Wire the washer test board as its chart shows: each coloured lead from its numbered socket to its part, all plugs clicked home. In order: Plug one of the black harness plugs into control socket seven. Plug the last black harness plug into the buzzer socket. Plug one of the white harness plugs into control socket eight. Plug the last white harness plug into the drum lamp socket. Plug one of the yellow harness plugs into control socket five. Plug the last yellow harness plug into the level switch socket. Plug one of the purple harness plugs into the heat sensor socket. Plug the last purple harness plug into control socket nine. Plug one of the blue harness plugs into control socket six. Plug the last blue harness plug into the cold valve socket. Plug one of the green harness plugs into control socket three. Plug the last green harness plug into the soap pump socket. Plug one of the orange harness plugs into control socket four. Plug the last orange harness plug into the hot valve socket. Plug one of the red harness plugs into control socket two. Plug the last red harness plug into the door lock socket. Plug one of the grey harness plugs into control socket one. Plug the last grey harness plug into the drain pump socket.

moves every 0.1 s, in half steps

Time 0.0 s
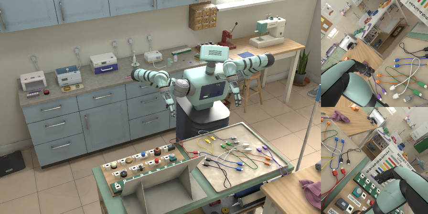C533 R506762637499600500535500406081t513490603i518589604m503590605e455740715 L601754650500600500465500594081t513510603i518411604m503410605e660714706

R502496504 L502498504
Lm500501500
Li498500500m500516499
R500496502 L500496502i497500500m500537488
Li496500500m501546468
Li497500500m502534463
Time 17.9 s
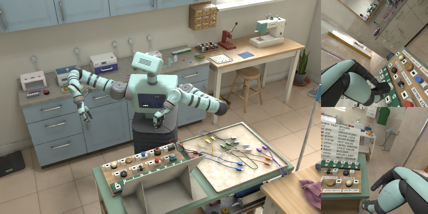C533 R388768629549587495490500400015t512520605i513559606m505536562e351741726 L487770606492597478581519555006t513474604i513449605m505462553e578759636

L432562424484504495500
L434560420485504494500
L439556413485504494500
L445550407486504496500
L450544402487502498500
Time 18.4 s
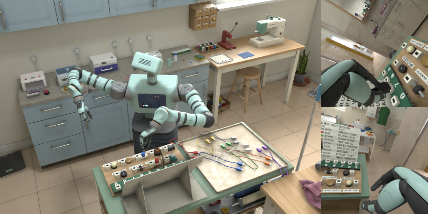C533 R388768629549587495490500401015t512520605i513559606m505536562e351741726 L469786582496595468585520549006t513474604i513449605m505462553e558772627

L456540398487502498500
L461542398489502497500
L470552409490502499500
L477562430
L487560457494500501500
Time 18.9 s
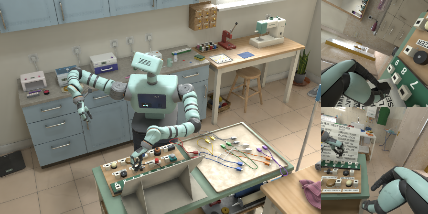C533 R388768629549587495490500401015t512520605i513559606m505536562e351741726 L459800557497593462586521546006t513474604i513449605m505462553e539779624

L496552481
L502530495
Lt502483494i503517493
Lt501489497i502511496
Lt501491497i501509497
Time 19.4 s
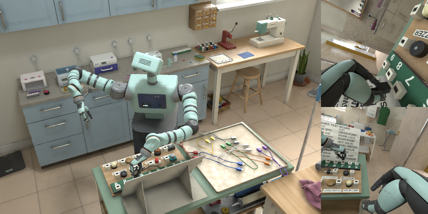C533 R388768629549587495490500400015t512520605i513559606m505536562e351741726 L458808554497592460586522546006t513474605i514449605m505462553e537783625

hold
E502500
E519502
E548504
E581507
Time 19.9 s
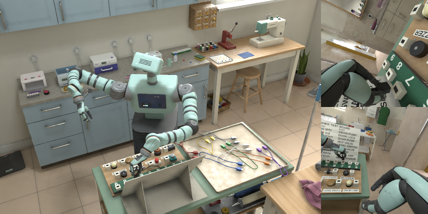C533 R388768629549587495490500400015t512520605i513559606m505536562e351741726 L458808554497592460586522546007t514475604i513449605m505462553e537783625

E605510
E612510
E600509
E570506
hold
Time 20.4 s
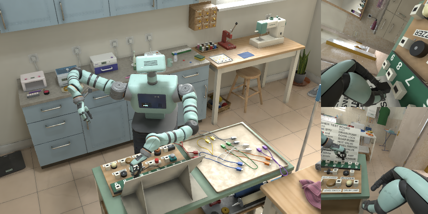C533 R388768629549587495490500400015t512520605i513559606m505536562e351741726 L458808554497592460586523546007t514475604i513449605m505462553e537783625

hold
hold
hold
hold
hold
L502498502498500498500
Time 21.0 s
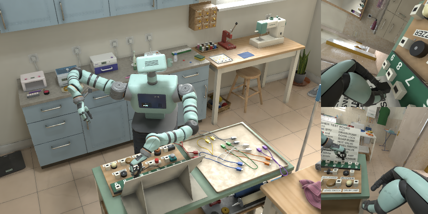C533 R388768629549587495490500400015t512520605i513559606m505536562e351741726 L458808554497592460586523546007t514475604i513449605m505462553e537783625

L501502504493502495500t500492498i501509497
L501508506489504494500i501508497
L501508504492502497500t500493499i501507498
L502504502m500500501
L504502503
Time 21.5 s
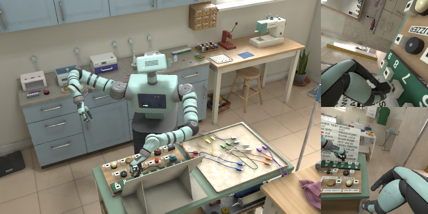C533 R388768629549587495490500400015t512520605i513559606m505536562e351741726 L458810554500589455587522543007t513475605i513449605m505462553e538785625

L508500503t500493498i501507498
L508498503500500498500t500494498m500501501
L506498503501502494500i501507498
L498498498506502485500m500500501
L493496493509502479500m500500501
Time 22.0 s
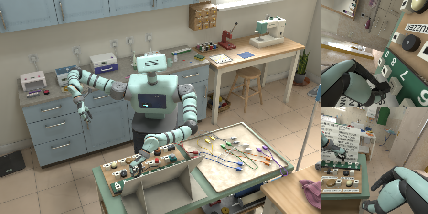C533 R388768629549587495490500400015t512520605i513559606m505536562e351741726 L458811553506590458589514543007t513475604i513449605m505463554e536783625

L495496495508502483500
L498498500503502490500
L502498502495500493500i501506498
L501500508487500494500
L498500512481500493500
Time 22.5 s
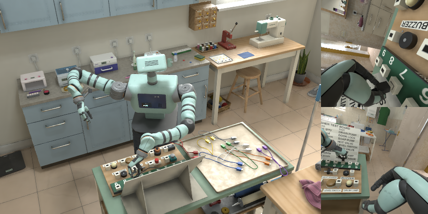C533 R388768629549587495490500400015t512520605i513559606m505536562e351741726 L457811553514588454591507542007t513475604i513449605m505463555e531780624

L496502514479498491500i501507498
L496504512481498491500t501492498i501508498
L499506510483500494500t502491498i502509498m500500499
L501506508t502490497i502511497
L501502504498500498500t503489497i502512496m500499498
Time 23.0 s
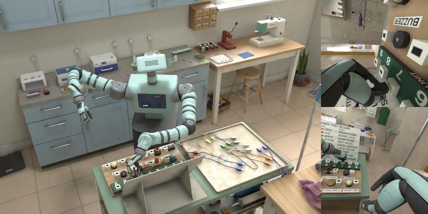C533 R388768629549587495490500400015t512520605i513559606m505536562e351741726 L456812555520580443591507541006t513475604i514449606m505463554e533783625

L502498500t502487496i502513495
hold
hold
L504504501497502506500t502484495i502515494
L506508501494504511500t503474489i504525488m500500501
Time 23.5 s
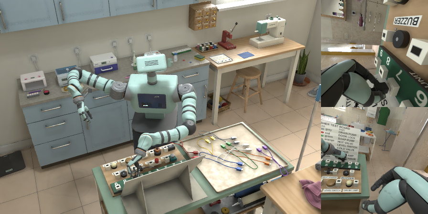C533 R388768629549587495490500400015t512520605i513559606m505536562e351741726 L456812555518579441591510541006t512474604i513450605m505462553e534783625

L506506501497504508500t505467484i506531482
L506508499t506467484
L506508501m500500499
L504508501
L502510500
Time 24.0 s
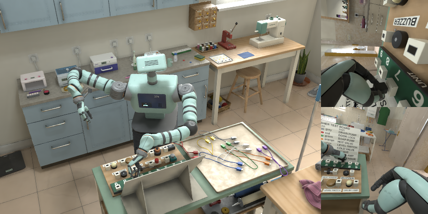C533 R388768629549587495490500400015t512520605i513559606m505536562e351741726 L457813555515579440591512539005t511473604i513449605m505462553e536785625

L502512498
L505512497
L505512497
L506514497
L508516497t509469484
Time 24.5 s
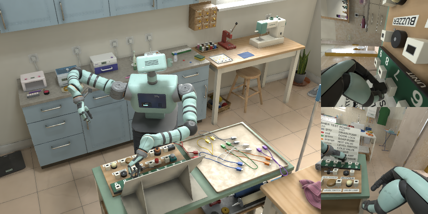C533 R388768629549587495490500400015t512520605i513559606m505536562e351741725 L457813555515579440591512539005t511473604i513449605m505462552e536785625

Lt506469484
L508512499
L508512501
L506512501
Lt507472486i507534481
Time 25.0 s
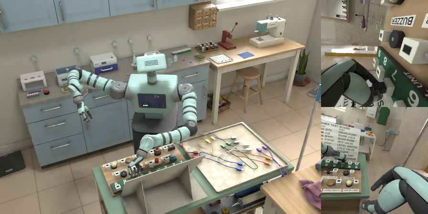C533 R388768629549587495490500400015t512520605i513559606m505536562e351741725 L457815555515579440591512539003t509470603i513447605m505462552e536786626

L506510499
hold
hold
L504502501t506478491i505528486
L502494502t505484495i504523491
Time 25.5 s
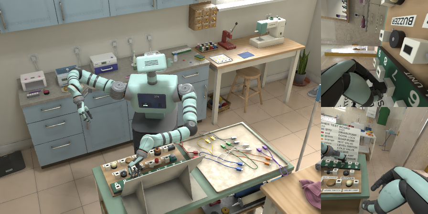C533 R388768629549587495490500400015t512520605i513559606m505536562e351741725 L457814555515579441591512539004t510471603i513447606m505462552e536786625

L502492502t505488496i503519493
L503492505t504490498i502516495
L503492505t503491498i501513496
Lt502493498i501512496
Lt502494498i501511496
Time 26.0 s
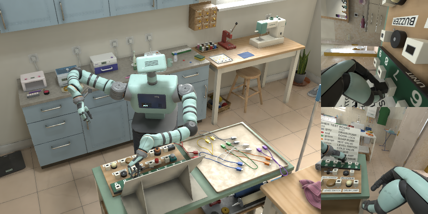C533 R388768629549587495490500400015t512520605i513559606m505536562e351741726 L457814555515579441591512539006t512473604i513448606m505462552e536785625

Lt501494498i501510497
Li501509497m500500501
Lt501495499i501507498
Lt500498500i500502500m500500501
Lt500501500i500499500m500500499
Lt500501500m500500499
Lt500502500i500499500
Lt500503500i500498500
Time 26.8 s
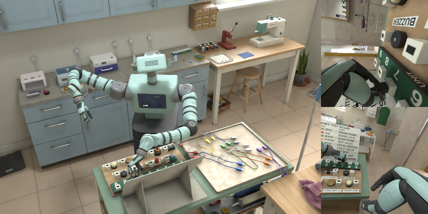C533 R388768629549587495490500400015t512520605i513559606m505536562e351741726 L457813555515579441591512539009t512476604i513445606m505462552e536785625

Lt500505500i500494500m500500502
Lt501504500i500495499m500500503
Li500497499m500500505
Lm500500505
Lm500500505
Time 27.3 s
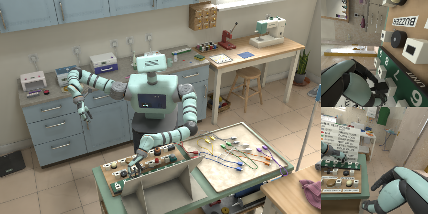C533 R388768629549587495490500400015t512520605i513559606m505536562e351741726 L457813555515579441591512539016t512480604i513440605m505462557e536785625

Lm500501504
R506498499 L501494504i500501500m500501503
R522502487500496500500 L502476516m500501502
R543510469500492498500 L504456531502498502500
R565516450501490496500 L514436544509492505500
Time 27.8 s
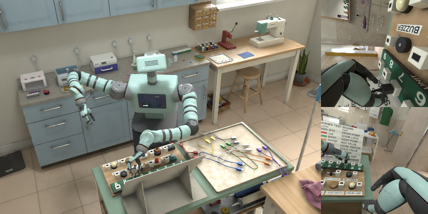C533 R394770624551586498494501400015t512520605i513559606m505536562e350742720 L457807560515580442591512541015t512480604i513441605m506464562e538784625

R583520439499488496500 L531422553515484506500
R592524432499486496500 L555418552523478511500
R597526428499486496500 L576422549528472516500e557454500
R601524427499488496500 L591436547532468517500
R601524427499488496500e532522381 L600448548532468518500
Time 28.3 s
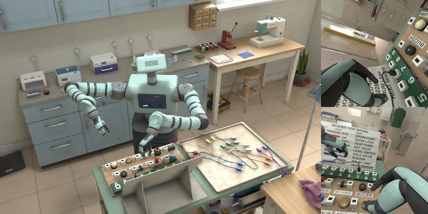C533 R420777604554584505507501400015t512520605i513559606m505536562e350748689 L475788574514593466576512564015t512480604i513441605m506464562e552773625

R599526427499488496500e544524383 L604456551532470520500
R599524429498488498500 L608462551529470522500
R592524432498488498500 L610470553527470524500
R583522439497490495500 L610474553527470524500
R567518453497492495500 L610476553525472524500
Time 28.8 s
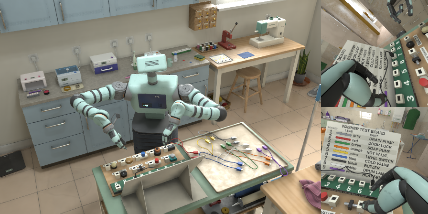C533 R443784587556582511518501402015t512520605i513559606m505536562e364755661 L501781587500599489556509582015t512480604i513441605m506464562e579766636

R549512466498494498500 L610476553523472525500
R525504483 L610476555523472527500
R507498495 L610474555520472529500
L610474555518472531500
L608474555518474531500
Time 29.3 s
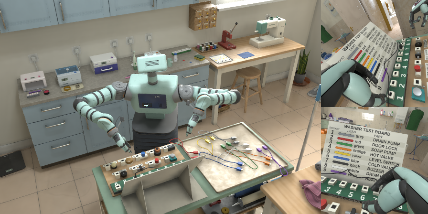C533 R450786582556582512521500402015t512520605i513559606m505536562e370758655 L533775603471596504528504596015t512480604i513441605m506464562e604757667

L594474551516478528500
L581472545511480524500e470358647
L570470536505480521500
L557476526504484519500
L536486515505490511500
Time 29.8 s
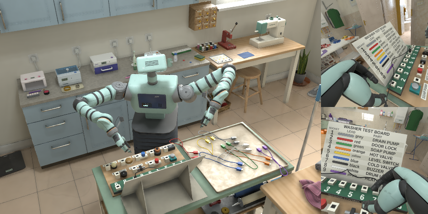C533 R449786582556582512521500402015t512520605i513559606m505536562e370758655 L551768613451587505511501599015t512480604i513441605m506464562e601730703

hold
hold
hold
hold
hold
R497496504
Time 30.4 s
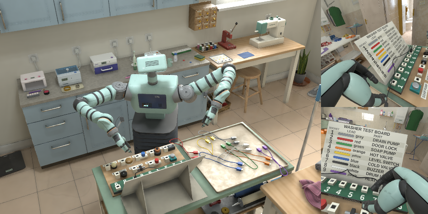C533 R449786582556582512521500402015t512520605i513559606m505536562e370758655 L553768613451587505510500600015t512480604i513441605m506464562e601729704

R495496505 L497496504
R495496503
hold
hold
hold
B500501504
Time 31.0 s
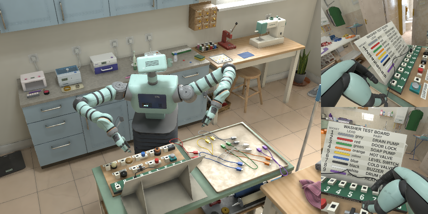C533 R449786582556582512521500402015t512520605i513559606m505536562e370758655 L552768613451587505510500599015t512480604i513441605m506464562e601729704

B499503515
L501498504 B498505529
B498507542
B497510554
B496511563
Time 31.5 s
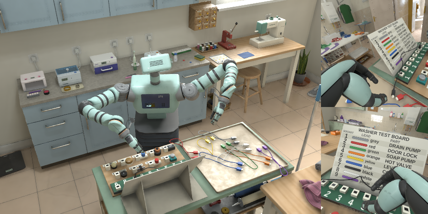C533 R471786580554582519533500406015t512520605i513559606m505536562e383758642 L569768624451587499497500600015t512480604i513441605m506464562e606729721

B496512569
B496513572
B496513571
B496512567
B497511560
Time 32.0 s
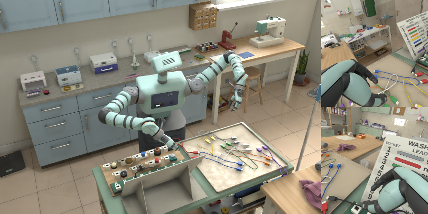C533 R513786584548582532555500416015t512520605i513559606m505536562e416758622 L598768650452587487473500596015t512480604i513441605m506464562e610729756

B497509550
B498507538
B499504525
hold
hold
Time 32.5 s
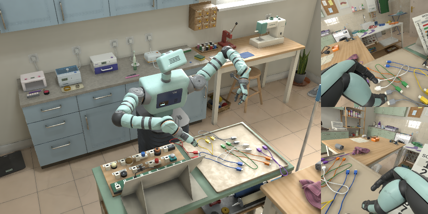C533 R538786591542582538567500426015t512520605i513559606m505536562e433758615 L613768670454587480459500591015t512480604i513441605m506464562e609729772

hold
hold
hold
R498508506494498498500
R496520509486496495500
